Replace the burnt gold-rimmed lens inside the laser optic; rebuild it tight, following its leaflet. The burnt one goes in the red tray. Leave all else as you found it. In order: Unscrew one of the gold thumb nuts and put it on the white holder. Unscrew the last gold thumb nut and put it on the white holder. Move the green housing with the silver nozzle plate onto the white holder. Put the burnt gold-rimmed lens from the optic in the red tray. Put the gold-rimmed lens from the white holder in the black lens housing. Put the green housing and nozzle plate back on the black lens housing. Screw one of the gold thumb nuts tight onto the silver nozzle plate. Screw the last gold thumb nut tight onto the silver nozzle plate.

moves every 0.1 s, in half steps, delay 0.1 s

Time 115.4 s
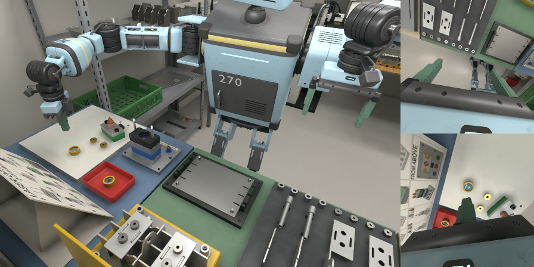C537 R380632425500600500491500600000e410570495 L582578371499600500409500542110e651516405

R499514504
R498530506500500500540
R498544506500500500540
R498548503500500500540
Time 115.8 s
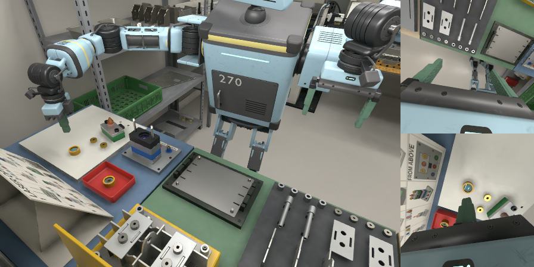C537 R380635425500600500491500600002e410571495 L582578371499600500409500542110e651516405

R499546502500500500535
R500538500
R500526500
R500516500
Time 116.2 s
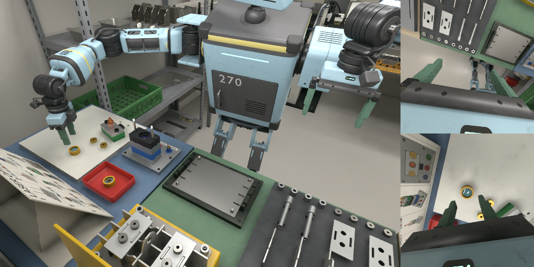C537 R380645426500600500491500600051e410574495 L582578371499600500409500542110e651516405

hold
R500502500
hold
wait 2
R500506500
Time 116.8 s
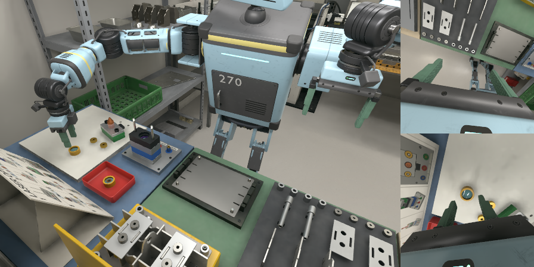C537 R380647426500600500491500600051e410575494 L582578371499600500409500542110e651516405

R500514500
R500526500
R500534500
R500538500
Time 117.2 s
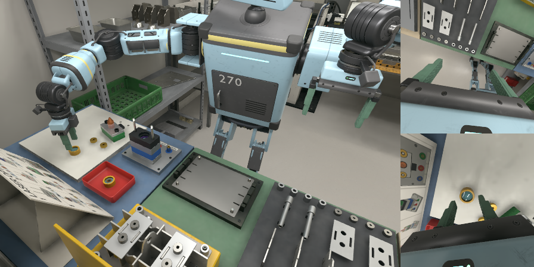C537 R380651426500600500491500600051e410576494 L582578371499600500409500542110e651516405

R500536500
R500526500
R500516500
hold
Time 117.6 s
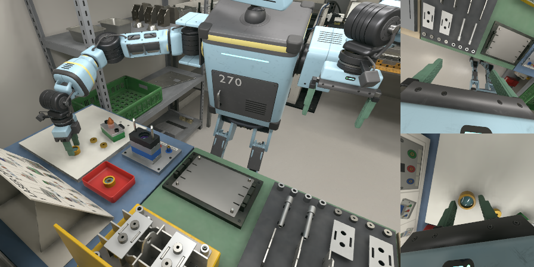C537 R380658426500600500491500600051e411579492 L582578371499600500409500542110e651516405

R500502500
R500500500500500500497
hold
R500500500500500500497
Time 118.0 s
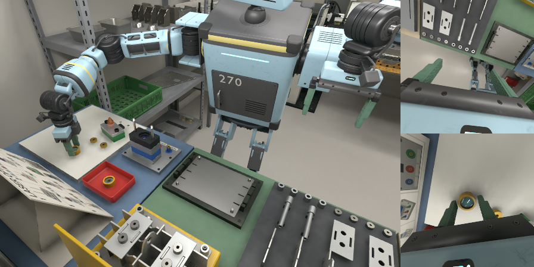C537 R380658426500600500491500600048e411579492 L582578371499600500409500542110e651516405

hold
R500500500500500500497
hold
R500500500500500500497
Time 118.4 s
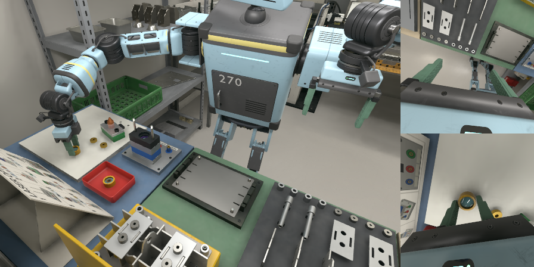C537 R380658426500600500491500600042e411579492 L582578371499600500409500542110e651516405

hold
R500500500500500500497
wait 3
R500494500
R500486500
R500474500
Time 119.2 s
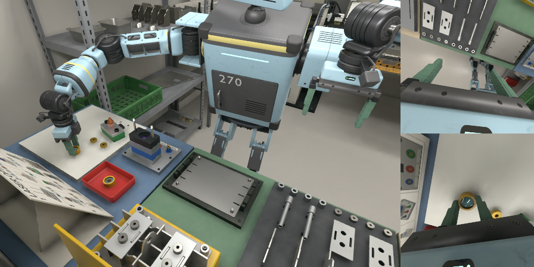C537 R380658426500600500491500600039e411579492 L582578371499600500409500542110e651516405

R500464500500502500500
R500452500500506500500
R500440500500510500500e497474508
R500426500500512500500e499468512
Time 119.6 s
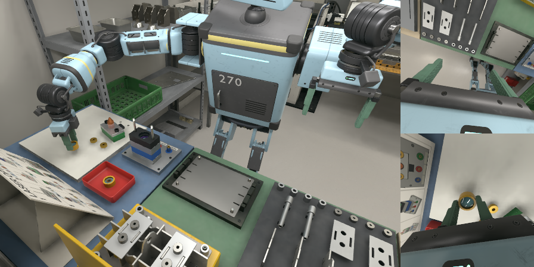C537 R380650426499600500493500600039e410576494 L582578371499600500409500542110e651516405

R502416501500512500500
R503408500500514500500
R510406500501518498500 L500502500
R527414498501518498500
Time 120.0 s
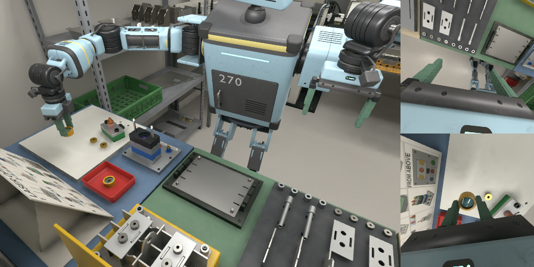C537 R380632426499600499503501600039e410570497 L582578371499600500409500542110e651516405

R544430499500518500500
R565450498500518500500
R581466497501518498500
R592482496501516498500
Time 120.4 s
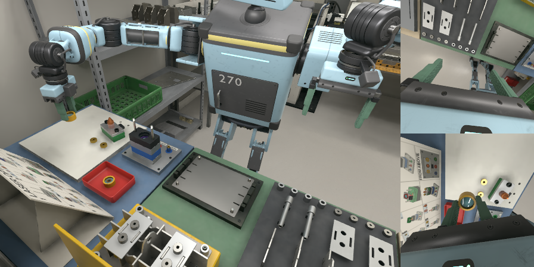C537 R389617426499600499517501599039e410566500 L582578371499600500409500542110e651516405

R599494496500516500500e500494510
R604500497500516500500e501490506
R604500497501516498500
R602500496500516497500
